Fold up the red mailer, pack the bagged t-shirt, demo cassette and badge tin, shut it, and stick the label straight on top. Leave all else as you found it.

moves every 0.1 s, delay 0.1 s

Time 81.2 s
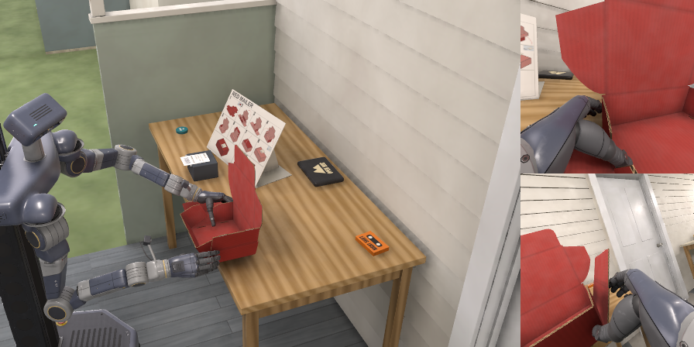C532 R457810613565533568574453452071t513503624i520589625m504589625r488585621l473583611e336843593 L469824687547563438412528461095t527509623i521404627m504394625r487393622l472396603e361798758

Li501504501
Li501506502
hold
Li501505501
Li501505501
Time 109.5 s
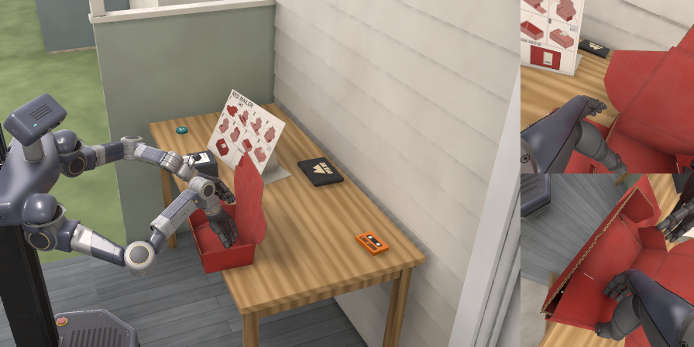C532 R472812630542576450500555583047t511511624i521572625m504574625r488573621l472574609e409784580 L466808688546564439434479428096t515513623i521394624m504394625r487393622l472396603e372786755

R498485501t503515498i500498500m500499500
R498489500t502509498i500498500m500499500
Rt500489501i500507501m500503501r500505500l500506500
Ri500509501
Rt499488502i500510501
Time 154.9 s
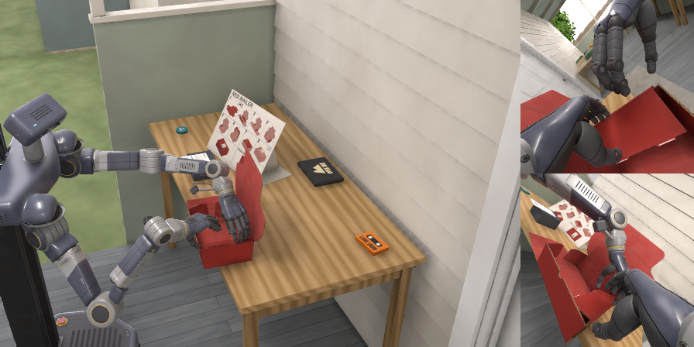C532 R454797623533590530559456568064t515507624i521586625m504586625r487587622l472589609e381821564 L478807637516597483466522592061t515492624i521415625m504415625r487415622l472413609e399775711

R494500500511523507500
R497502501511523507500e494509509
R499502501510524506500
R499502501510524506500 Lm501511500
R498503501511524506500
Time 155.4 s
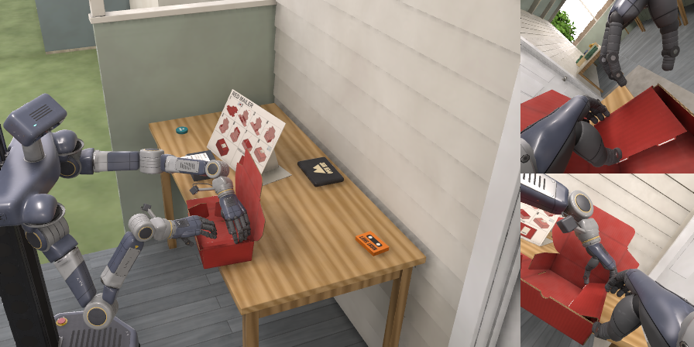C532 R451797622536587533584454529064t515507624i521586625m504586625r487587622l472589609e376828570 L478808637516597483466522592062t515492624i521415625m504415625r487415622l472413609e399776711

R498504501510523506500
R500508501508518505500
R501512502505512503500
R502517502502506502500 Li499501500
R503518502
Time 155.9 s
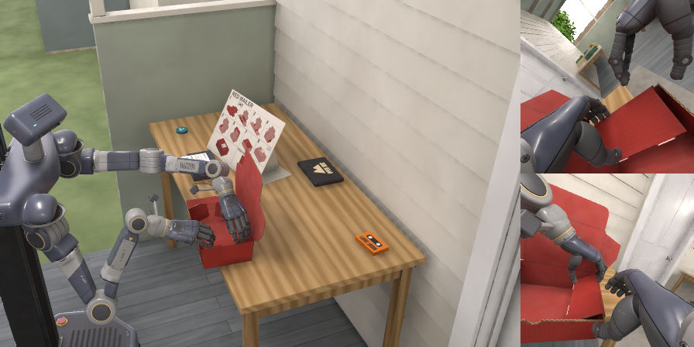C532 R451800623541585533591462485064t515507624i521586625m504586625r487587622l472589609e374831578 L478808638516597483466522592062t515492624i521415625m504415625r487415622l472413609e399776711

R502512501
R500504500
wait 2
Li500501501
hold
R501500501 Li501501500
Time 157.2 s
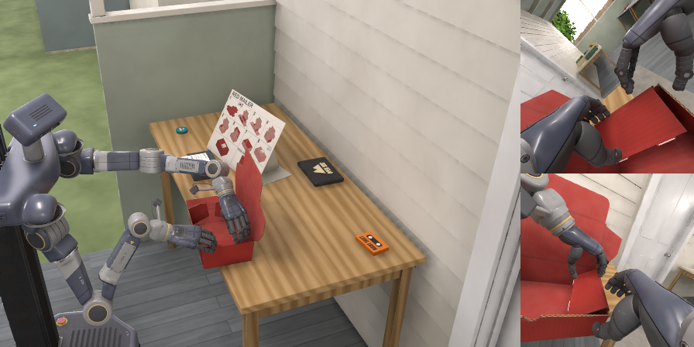C532 R453806623541585533591463482064t515507624i521586625m504586625r487587622l472589609e371834579 L478807638516597483466522592062t515492624i521415625m504415625r487415622l472413609e400776711

R508503504500499500500
R511504505
R509504504 L499511504
R507503503 Li500501500
R506504502
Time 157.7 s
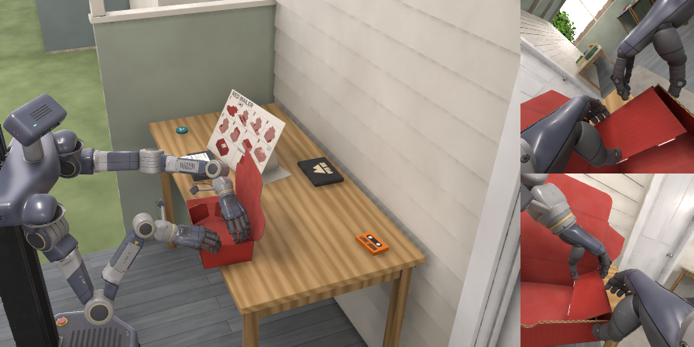C532 R456807624540585533592464483066t514506624i521586625m504586625r487587622l472589609e372833579 L478808637516597483466522592061t515492624i521415625m504415625r487415622l472413609e400776711

R505505502500500499500t501504501
R503508502t501506501 Lm501511500
R502509501t502507501
R501509501t502509501
R501508501t502507501i500498500r500498500l500499500
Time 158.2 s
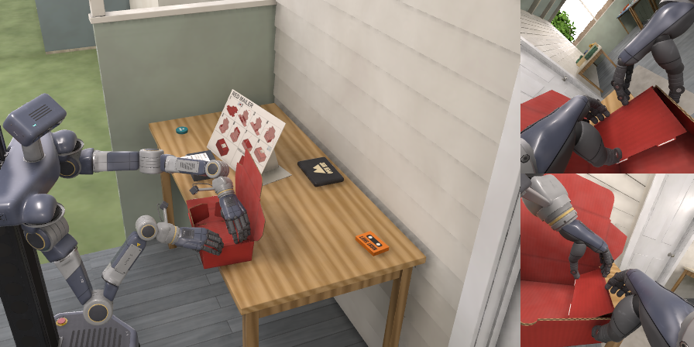C532 R458810625540585533592463484069t514503624i521586625m504586625r487587622l472589609e370834580 L478807637516597483466522592061t515492624i521415625m504415625r487415622l472413609e400776711

Rt501510500i500494500m500498500r500494500l500494500
hold
hold
hold
Rt501509501
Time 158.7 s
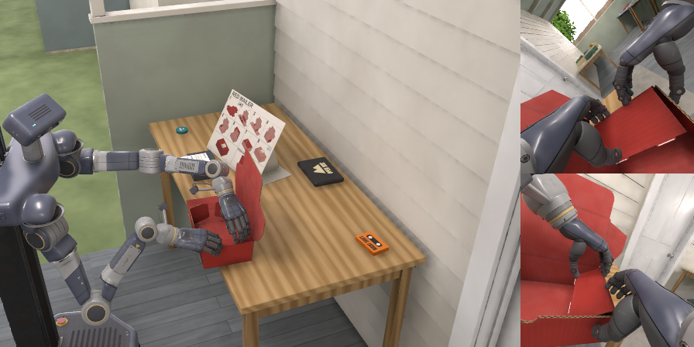C532 R457810625541585533591462483067t514504624i522587625m504585625r487581622l472583609e369835580 L478807637516597483466522592062t515492624i521415625m504415625r487415622l472413609e400776711

R502506501 L499508504t500491500m501503500r500508500l500509500
R502507501 L499503505t500488500i499500500m500501500r500512500l500512500
R502508501 L499498505t500493500i500501500m500501500r500507500l500506500
R502509501 L499492504i500505500m500504500r500499500l500498500
R500509500 L497488505502501500500
R499509500 L495487510502502500500t500496500i500507500m500505500r500501500l500501500
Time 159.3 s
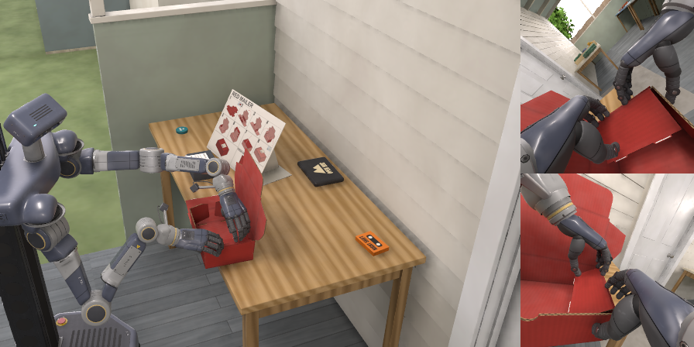C532 R458811625542584533591461483065t515506625i523589625m504585625r487581622l472583609e369835580 L478806639514598485466519592052t515482624i521416625m504415625r487423622l472421609e400774711

L493488523503503500500t501493499i500506499m500505499r500504500l500503500
L489490538505505500500t500497500i500505500m500505500r500505500l500504500e494493526
R501508501 L486491548506506499500i500504500m500505500r500504500l500503500e491494533
L485491551506507499500i500504500m500505500e490494532
L485494551506508500500i500503500m500505500e489496528
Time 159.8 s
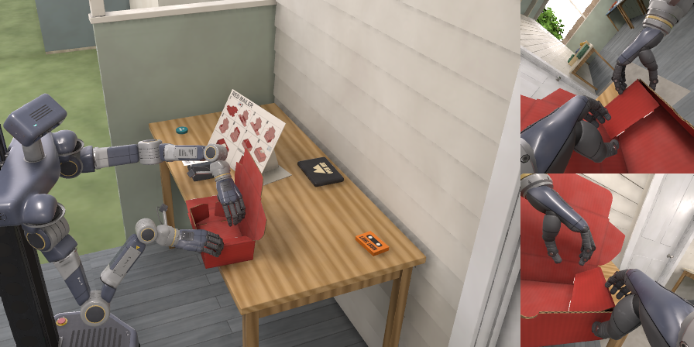C532 R458811625543584533591461483065t516508625i523590625m504585625r487581622l472583609e368835580 L473800655515598491473512595040t515479624i521425625m504423625r487426622l472424609e397771722

L485500551506507500500t501483496i500508499m500504499e489498527
L486505550506507500500t500499500i500501500m500502500e487499526
L485506550507507500500t500503500
L487508544506506499500
L491513532504505500500
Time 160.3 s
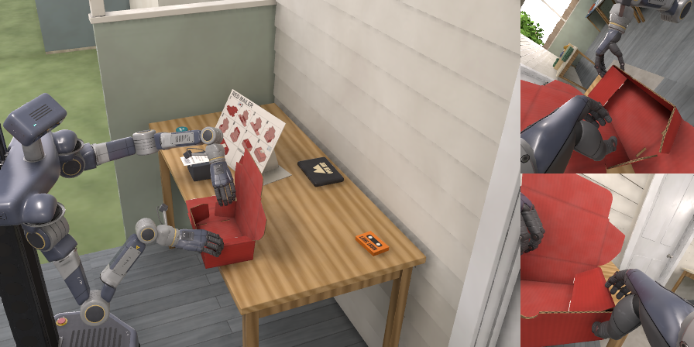C532 R458811625543584533590461483065t516508625i523590625m504585625r487581622l472583609e368835580 L465800684516599501486501599031t515475624i521429625m504428625r487427622l472424609e390770738

L495518518
L498522506501501500500
L499524501
L500525500e497510502
L500519499e498507501
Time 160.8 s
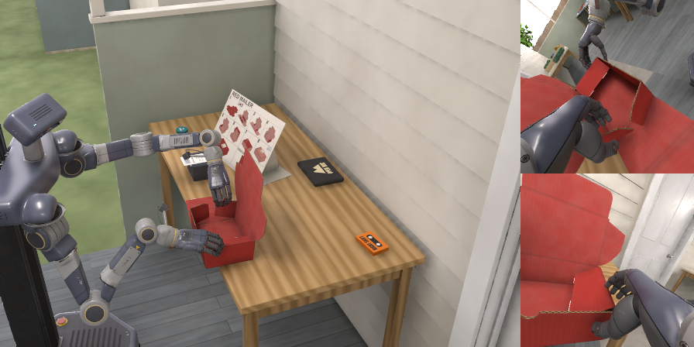C532 R458811625543584533590461483065t516508625i523590625m504585625r487581622l472583609e368835580 L463810693517599504491498600035t515478624i521428625m504428625r487427622l472424609e386776743

L500509499
hold
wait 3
L500500499
L501500499
hold
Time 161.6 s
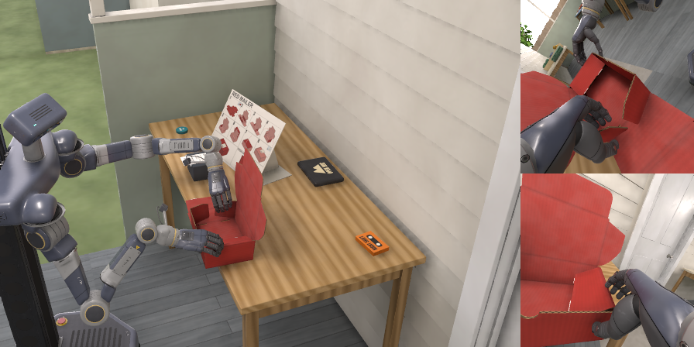C532 R458811625543584533590461483065t516508625i523590625m504585625r487581622l472583609e368835580 L463815693517599504491498600035t515478624i521428625m504428625r487427622l472424609e385778743

L500500499
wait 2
Lt500496500i500504500m500505500r500505500l500505500
hold
Lm500505500r500505500l500505500
Lt500497500i500504500m500505500r500505500l500505500
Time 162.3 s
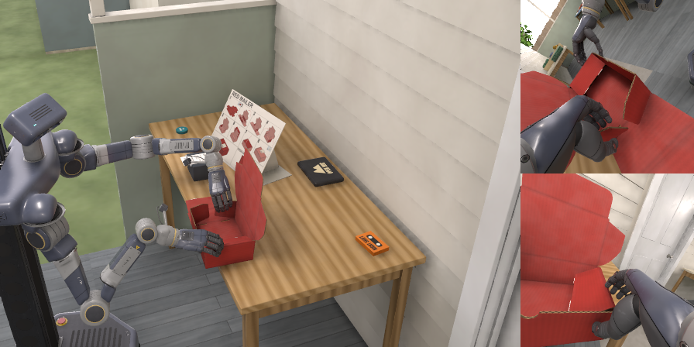C532 R458811625543584533590461483065t516508625i523590625m504585625r487581622l472583609e368835580 L463815693517599504491498600028t515475624i521432625m504432625r487432622l472429609e386778743

Lm500505500r500505500l501506500
Lt500497500i500504500m500505500r500505500l501506500
Lt500497500i500504500m500505500r500505500l500506500
Lt500497500i500504500m500505500r500505500l500506500
Lt500497500i500504500m500505500r500506500l500506500
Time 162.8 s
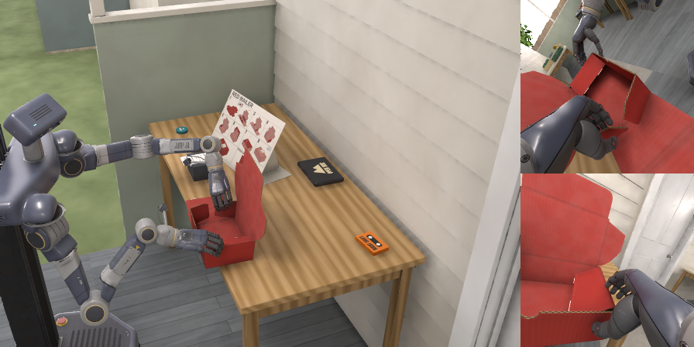C532 R458811625543584533590461483065t516508625i523590625m504585625r487581622l472583609e368835580 L463815693517599504491498600018t515471624i521437625m504440625r487439622l472438610e386778743

Lt500496500i500504500m500505500r500506500l500506500
Li500504500m500505500r500506500l500506500
Lt500496500i500504500m500505500r500505500
Lt500496500i500504500m500504500
Lt500501500i500504500r500501499
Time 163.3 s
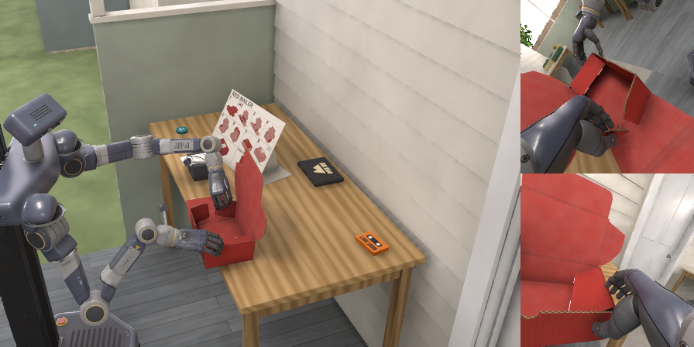C532 R458811625543584533590461483065t516508625i523590625m504585625r487581622l472583609e368835580 L463815693517599504491498600006t515467624i521444625m504448625r487447622l472446610e386778743

Li500505500
Lt500498500i500502500r500502499
Lt501481494i500507496m501505497r501503499l500502499
Lt504465485i499514492m501509495r501504498
Lt506458476i498518489m501513492r501507497l501503499
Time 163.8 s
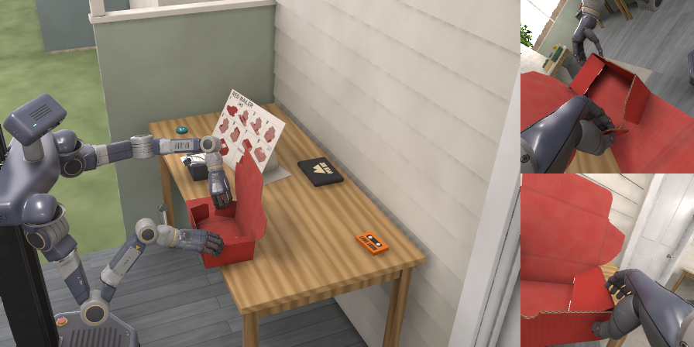C532 R458811625543584533590461483065t516508625i523590625m504585625r487581622l472583609e368835580 L463815693517599504492498600000t515464624i521450624m504449625r487447622l472447609e386778743

Lt505461478m501514492r501508496
Li498518490m501515491
Lt505462478l501503499
R500508500t500506500i498490501m500499500r500499500l500499500 Lm502515492
Li498519490
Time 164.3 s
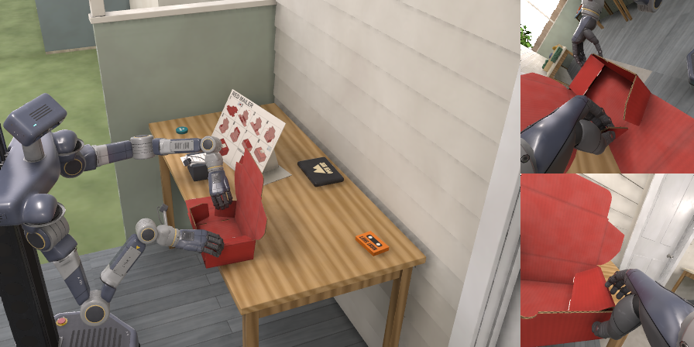C532 R458811625543584533590461483065t516508625i523591625m504584625r487581622l472583609e368835580 L463815692517599504492498600000t515462623i521450623m503449625r487448621l472449609e386778743

hold
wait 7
L500501502
R500508500 L499503501
R500509500 L497504501
R500510500 L497506501m502515491r501506497
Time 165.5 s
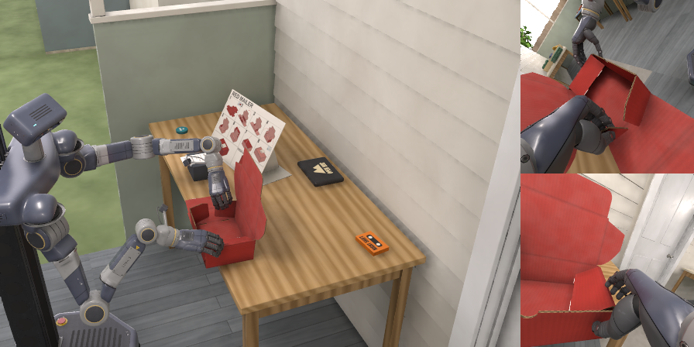C532 R458812625543584534590461483064t516509625i523592625m504584625r487580622l472582609e367835580 L463816692517599504492498600000t515462623i521450624m503449625r487449621l472449609e386778743

L497506501
R501510500t499504500i498488501 L497507501
L497507502
hold
hold
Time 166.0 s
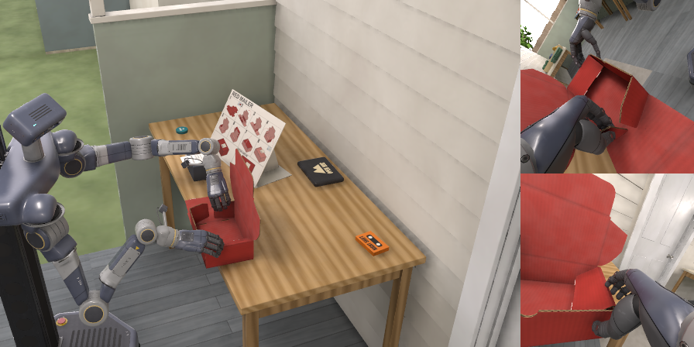C532 R458812625543584534590460483064t516509625i523592625m504584625r487580622l472582609e367836580 L461817692518598504492498600000t516462623i521450624m505450625r487449620l473449609e385780744

hold
L500503502t502479491i499510495m500508496r501502499l500501500
L501501503t500501500i500501500m500501500r500501500l500500501
L501500503t500501500i500498500m500499500r500499500l500498500
L501499502t500502500i500497500m500497500r500497500l501499499
L501493501t500502499i500495500m500496499r500496500l500497500
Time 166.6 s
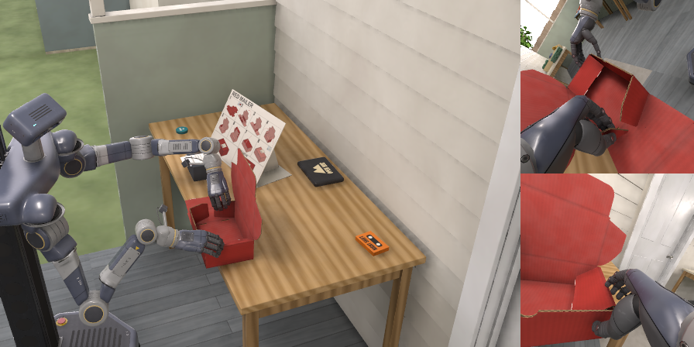C532 R458812625543584533590460483064t516509625i523592625m504584625r487580622l472582609e367836580 L462816692517598504492497600001t515465624i521450624m505449625r487448621l473448609e385779744

L501486500t500506500i500491501m500489500r499488501l499488500
L500477499t500514500i500482501m500482500r500486500l499477500
L500471498t500516501i500479502m499479501r501484500l499482501
L503471492499499500500r501488500l500487500e506480495
L506475482498497501500m499493500r500490500l500493500e509484489
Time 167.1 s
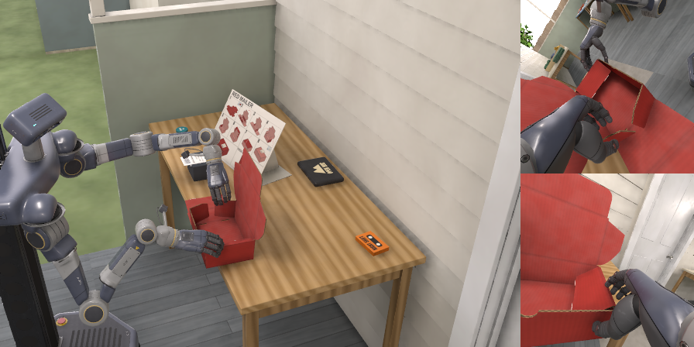C532 R458812625543584533590460483064t515509625i523592625m504584625r487580622l472582609e367836580 L462805692517599504491498600037t515480624i522428625m505427625r488430621l472426610e386775743

L511481466497495501500r500495500e512491481
L516487453495493501500e517493473
Re501499497 L517490448494492501500e516494471
L517492448494492500500e515496470
L518497448494492500500e514499467
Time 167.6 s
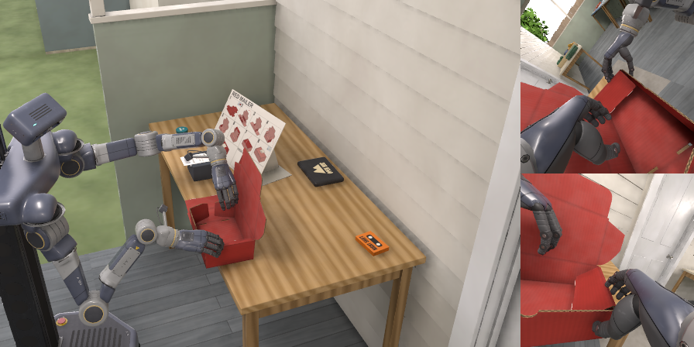C532 R458812625543584533590460483064t515509625i523592625m504584625r487580622l472582609e367835580 L469797670514599497479506598045t515484624i521424626m504423625r488423621l472421609e393768732

L518503448493492500500e513501466
L519508449493492500500
L518512452494492500500
L513516464495494500500
L508517478497497500500
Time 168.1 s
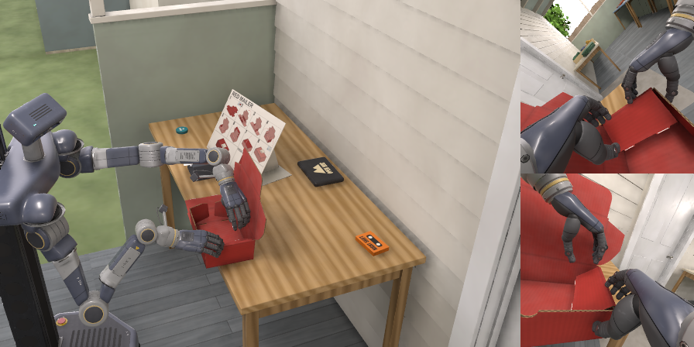C532 R458812625543584533590460483064t516509625i523592625m504584625r487580622l472582609e367835580 L479800642514598488465517592045t515483624i521424626m504423625r488423621l472421609e400769712

L504512491
hold
hold
hold
hold
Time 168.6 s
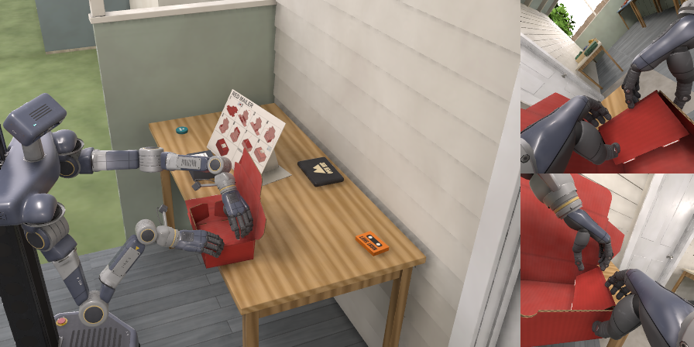C532 R458812625543584533590460483064t516509625i523592625m504584625r487580622l472582609e367835580 L480804638515598486464518591045t515483624i521424626m504423625r488423621l472421609e400771707

hold
Rt500502500i498494500 L499505500
Rt499500500i500500501 L498509500
Rt500499500i500501500m500501500r500501500l500501500 L499509501
R500508501 L499508501
R500505501 L499509502i499500499
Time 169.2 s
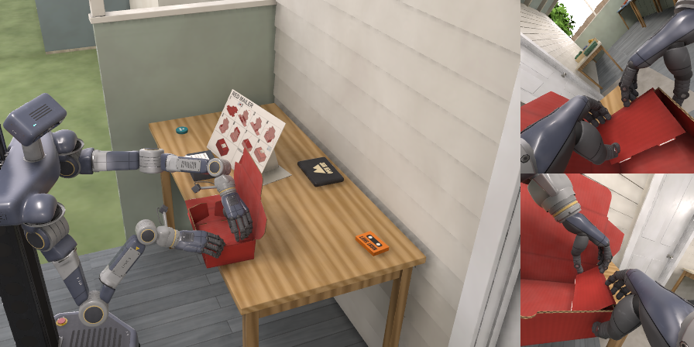C532 R458812625543584533590461483067t515507625i524596625m504584625r487580622l472582609e367835580 L480806638515598486464518591045t515483624i521424626m504423625r488423621l472421609e400773708

R501503501 L499512503
R501500501i499495501 L499514504
R500497501i499495501 L499516505
R497489500i499495501 L500516504
R494482498t501501500 L500516503i500505501
